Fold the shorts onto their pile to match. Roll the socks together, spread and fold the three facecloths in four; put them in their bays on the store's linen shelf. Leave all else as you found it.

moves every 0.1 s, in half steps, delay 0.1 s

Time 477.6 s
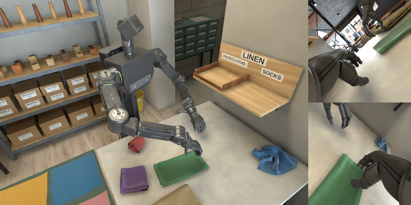C536 R537706410492600498595508530039t512513604i518565606m503565605r489566602l476568592e448639410 L554712458516588455469547582040t512487605i518435605m503434605r489434602l477432592e538684572

hold
hold
R498498502
hold
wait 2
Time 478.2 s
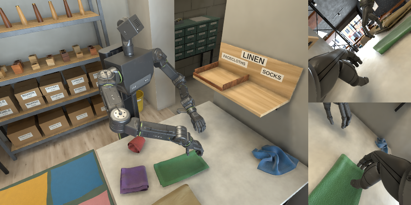C536 R538706410492600497595508531039t512513604i518565606m503565605r489566602l476568592e449639410 L554712458516588455469547582040t512487605i518435605m503434605r489434602l477432592e538684572

hold
R511504506500498502500
R524510511500496502500
R537520516499494504500
R543526518499492504500
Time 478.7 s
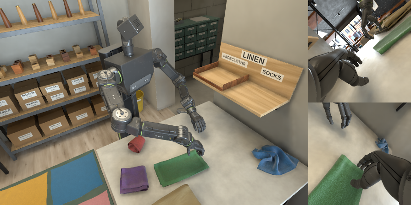C536 R541708411491600497594509533039t512513604i518565606m503565605r489566602l476568592e453641412 L554712458516588455469547582040t512487605i518435605m503434605r489434602l477432592e538684572

R541534517499492506500
R535540516497492503500
R526546512
R518550510
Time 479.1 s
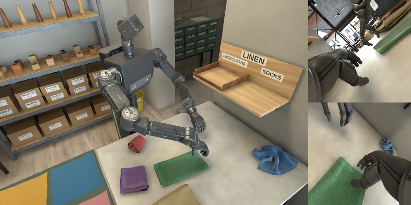C536 R547714413489599496592512537039t512513604i518565606m503565605r489566602l476568592e462645418 L554712458516588455469547582040t512487605i518435605m503434605r489434602l477432592e538684572

R511546506 L496498499
R503538505500500500500
R500524502
hold
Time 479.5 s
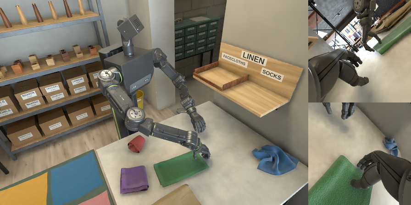C536 R548721414489599496592512537039t512513604i518565606m503565605r489566602l476568592e465649422 L554712458516588455469547582040t512487605i518435605m503434605r489434602l477432592e538684572

hold
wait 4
R496496499
hold
hold
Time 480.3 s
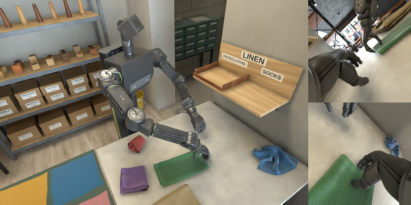C536 R548721414489599496592512537039t512513604i518565606m503565605r489566602l476568592e465650422 L554712458516588455469547582040t512487605i518435605m503434605r489434602l477432592e538684572

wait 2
R498500502
R498502502
R498506502
R496506501
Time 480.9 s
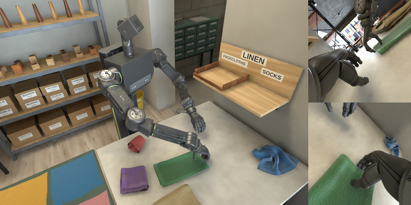C536 R548722414489599496592512537039t512513604i518565606m503565605r489566602l476568592e465650423 L554712458516588455469547582040t512487605i518435605m503434605r489434602l477432592e538684572

R496506501
R496504501
R498506502
R498506502
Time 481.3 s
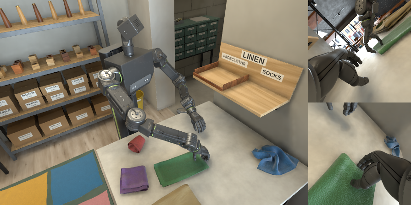C536 R548723414489599496592512537039t512513604i518565606m503565605r489566602l476568592e465650423 L554712458516588455469547582040t512487605i518435605m503434605r489434602l477432592e538684572

hold
Ri500501500
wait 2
Rt500503500i500499500m500499500r500495500l500496500
R494502501500500500500t501508500i500496500m500498500r500494500l500493500
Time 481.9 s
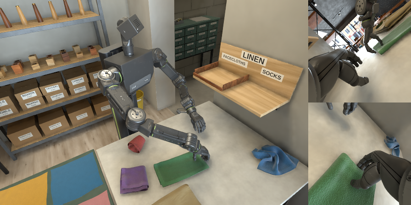C536 R548723414489599496592512537039t512513604i518565605m503565605r489566602l476568592e466651423 L554712458516588455469548582040t512487605i518435605m503434605r489434602l477432592e538684572

R492504498500500498500t501511498i500494499m500497499
Rt501511498i500493499m500497499r500496500
R492502498501500496500t500509498i500494499m500496499r500496500l501497500
R492500500m500497500l501497500
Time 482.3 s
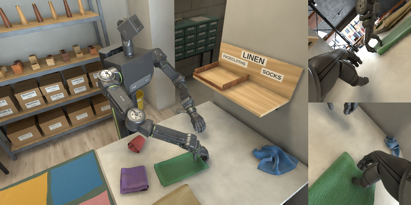C536 R548723413490599496592511537026t513522603i518559604m503562604r489559602l476561592e464651422 L554712458516588455469548582040t512487605i518435605m503434605r489434602l477432592e538684572

R494500501501500496500i500497500m500497500 L500500502
R494502501t500505499i500497500m500498500r500498500l500497500
Rm500498500r500497500
R494502501t500505500i500498500m500498500l500498500
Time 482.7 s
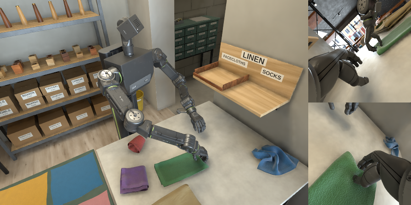C536 R547723413491600496592510537019t513525603i518555604m503559604r489556602l477557592e463651422 L554712458516588455469548582040t512487605i518435605m503434605r489434602l477432592e538684572

R494502499i500498500m500498500r500498500l500498500
R494502499t501505500i500498500m500498500r500498500
R494502499t501505499i500497499m500498500r500498500l500497500
Rt500505499i500497499m500497500r500497500
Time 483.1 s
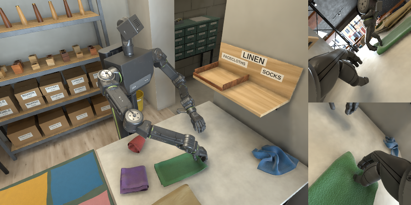C536 R546723413491600496592509537014t513528603i518554605m503556604r489553602l477555592e462651421 L554712458516588455469548582040t512487605i518435605m503434605r489434602l477432592e538684572

R494502501i500497499l500498500
R494502501
R494502501i500497500l500499500
R494504499t500504499m500498500r500499500
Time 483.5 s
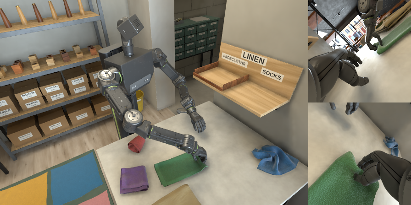C536 R546723413491600496592509537011t513530603i518553604m503554604r489551602l477553592e462651421 L554712458516588455469548582040t512487605i518435605m503434605r489434602l477432592e538684572

R494502499l500499500
R492502498i499496499r500498500l500498500
Rt500504499m500498499
hold
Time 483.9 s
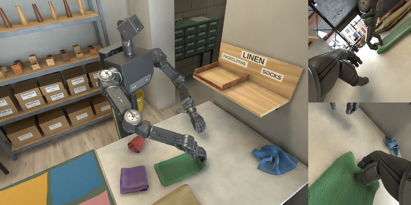C536 R545723413491600496592509537010t513531602i518552605m503554605r489551602l477552592e461651420 L554712458516588455469548582040t512487605i518435605m503434605r489434602l477432592e538684572

hold
R496504501
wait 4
R494490501
R492476500502500498500
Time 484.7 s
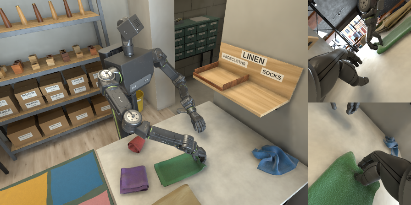C536 R545723413492600496592509537009t513531602i517552605m503554604r489550602l477550592e461651420 L554712458516588455469548582040t512487605i518435605m503434605r489434602l477432592e538684572

R488458497503500497500i500496499r500499500
R486446497504500493500m500498500
R479438495505500489500
R471438494505500485500t501504499i500496499
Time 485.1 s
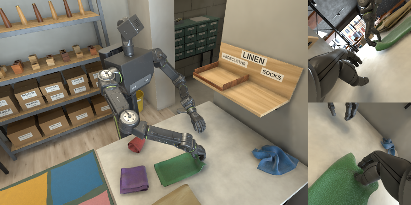C536 R543716412495600498593506537009t513531602i517552605m503553605r489549603l477550592e455648416 L554712458516588455469547582040t512487605i518435605m503434605r489434602l477432592e538684572

R464440488506500483500r500499500l500499500
R458444485508500483500m500498499
R453452481508500483500
R451458481508500481500
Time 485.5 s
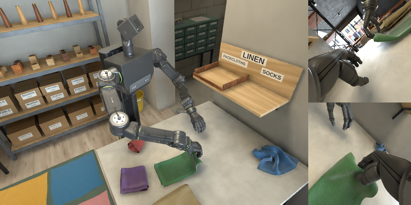C536 R537707410504600501593496537008t513531602i517552605m503553605r489549603l477550592e444646411 L554712458516588455469547582040t512487605i518435605m503434605r489434602l477432592e538684572

R445466480509500479500e424498481
R441470479509500477500
R437476478509500477500
R436480476509500477500
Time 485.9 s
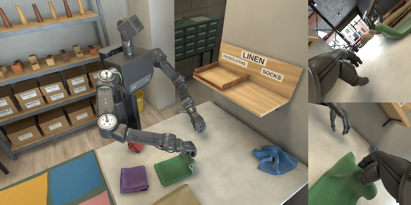C536 R530703407514599505592485537008t513531602i517552605m503552604r489548603l477549592e435645408 L554712458516588455469547582040t512487605i518435605m503434605r489434602l477432592e538684572

R434486475511500478500
R436492476511500476500
R435502478511502478500
R435510478509502477500
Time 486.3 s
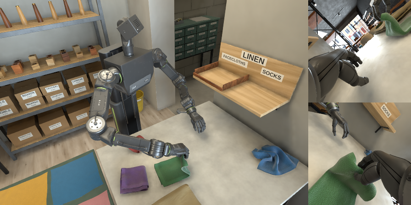C536 R519701402528595512589470535008t513531602i517552605m503552604r489548603l477549592e418649409 L554712458516588455469547582040t512487605i518435605m503434605r489434602l477432592e538684572

R437518478509502477500
R437526478509502477500
R441530479507502479500
R445532480507502479500
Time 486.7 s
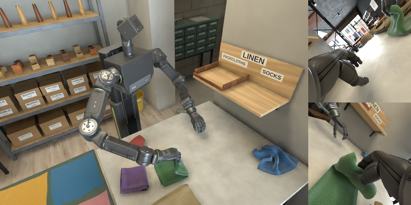C536 R511703399538591515585459533008t513531602i517552605m503552604r489548603l477549592e411652411 L554712458516588455469547582040t512487605i518435605m503434605r489434602l477432592e538684572

R449536481506502483500
R452540483506502483500
R456548486505502485500
R460552487505502487500e494546529
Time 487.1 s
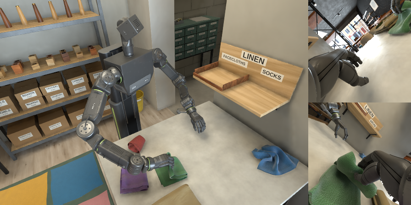C536 R503709396548586518581449530008t513531602i517551605m503552604r489548603l477549592e405658414 L554712458516588455469547582040t512487605i518435605m503434605r489434602l477432592e538684572

R467546491505502489500e500544527
R475538494504502491500e503538523
Re505524515
R492512500
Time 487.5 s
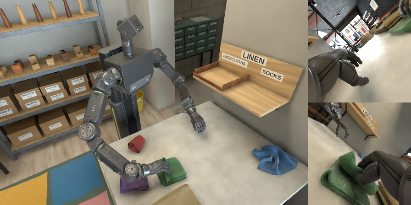C536 R498717394554582520577443528008t513531602i517551605m503552604r489548603l477549592e405665419 L554712458516588455469547582040t512487605i518435605m503434605r489434602l477432592e538684572

hold
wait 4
R502498502
R503498503
hold
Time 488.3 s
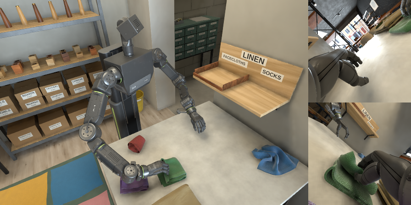C536 R498717394554582520577443528008t513531602i517551605m503552604r489548603l477549592e405666420 L554712458516588455469547582040t512487605i518435605m503434605r489434602l477432592e538684572

hold
hold
hold
R498496502500500502500
R498494502497500503500t500502500i500497499m500499500r500501500l500501500
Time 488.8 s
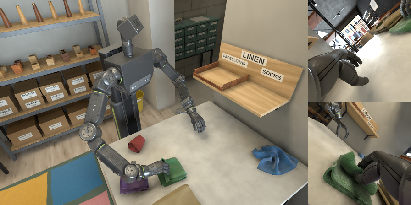C536 R498717394554582520577443528008t513531602i517551605m503552604r489548603l477549592e405666420 L554712458516588455469547582040t512487605i518435605m503434605r489434602l477432592e538684572

Rt500495501i500502500m500502500r500506500l500506500
R498494502497500503500t500490502i500506501m500505501r500508499l501507500
R498494502499502504500t500492502i500504501m500504501l500506500
R496494501499502506500t500489501i500508500m500507500r500509500l500508500
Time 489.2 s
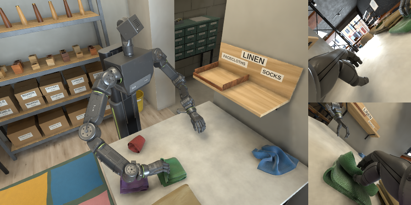C536 R498717394552583519578445528020t513524604i517556606m503556605r489555602l477556592e404665419 L554712458516588455469547582040t512487605i518435605m503434605r489434602l477432592e538684572

Rt500497500i500502500m500502500r500503500l500504500
R497496503497500503500t500494500i500506500m500506500r500507500l500508499
Rt500495500i500505500m500505500r500506500l500507499
R500496502
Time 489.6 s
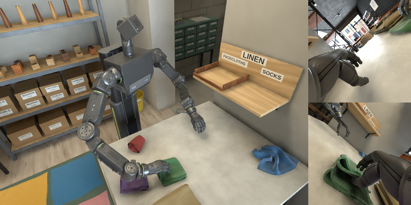C536 R497716394550585518580447528033t513517605i517562605m503562605r489563602l477565592e403664419 L554712458516588455469547582040t512487605i518435605m503434605r489434602l477432592e538684572

R500496502500500502500l500502500
hold
R500498502
hold
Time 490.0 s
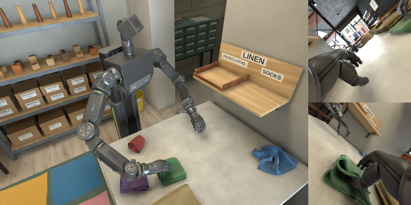C536 R497716394550585518580447528037t513514605i517564605m503564605r489565602l477567592e403663418 L554712458516588455469547582040t512487605i518435605m503434605r489434602l477432592e538684572

hold
R490498498497500503500i500501500m500501500
R481496494496500507500t500499500l500501500
R470494489495500511500
R466492488495502515500i500501500
R466488488494504517500
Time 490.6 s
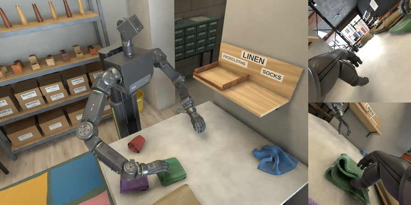C536 R494716393546587516582451529039t513514605i517565605m503565605r489565602l477567592e401661418 L554712458516588455469547582040t512487605i518435605m503434605r489434602l477432592e538684572

R471484492494506517500
R475478492494508519500
R479470495494508519500
R484460497494510519500
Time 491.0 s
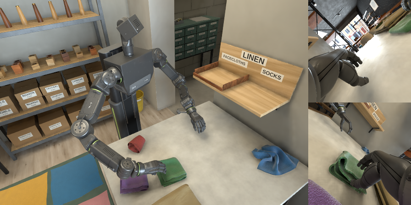C536 R489714391538592512588461528039t513514605i517566605m503565605r489565602l477567592e397655416 L554712458516588455469547582040t512487605i518435605m503434605r489434602l477432592e538684572

R488454497494510517500
R492456500497508516500
R496462501497506512500
hold
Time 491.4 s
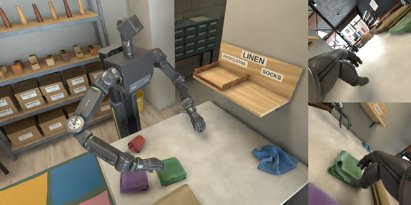C536 R487707390529595507592470524039t513514605i517566605m503565605r489565602l477567592e393648414 L554712458516588455469547582040t512487605i518435605m503434605r489434602l477432592e538684572

R500486502
hold
hold
hold
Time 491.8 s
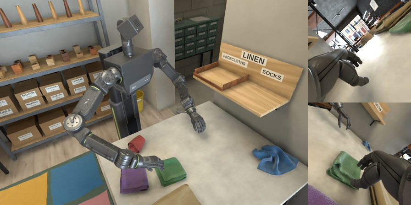C536 R487705390527596507593472523039t513514605i517566605m503565605r489565602l477567592e393647414 L554712458516588455469547582040t512487605i518435605m503434605r489434602l477432592e538684572

R517492506500504500500 L495490497502496500500
R537486510500508500500t500499500m501501500r500501500 L490480492502492500500
R562478518500514500500 L483468486500488500500
R579470521500518500500 L480462481500484500500e483518468
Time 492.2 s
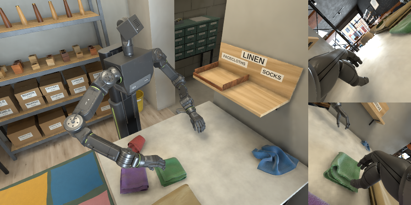C536 R491704390527596506594472520040t513513605i517566605m504566605r489566602l477567592e395647413 L553710456517588457466547582040t512487605i518435605m503434605r489434602l477432592e536686570

R589466526500520500500 L476456478500482500500
R593464524498520500500l500501500 L474454478500480498500
R595464525498520500500 L472454478500480498500
R595464525498520498500 L472454478500480500500m500501500l500501500
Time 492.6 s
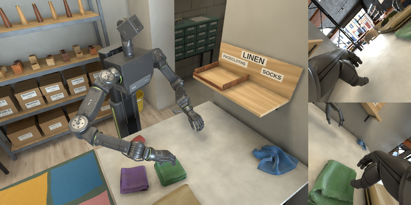C536 R506699394527596503596473510040t513513605i517566605m504566605r489566602l477568592e403648411 L549703453522588459458547578040t512487605i518435605m503434605r489434602l477432592e533689564

R595464525500522498500 L473454476500480500500
R594464527500522498500i500501500 L475452476500482500500
R594464527500522500500 L475454476500482500500
R592464526498522500500 L474454478500482500500t500499500i500501500
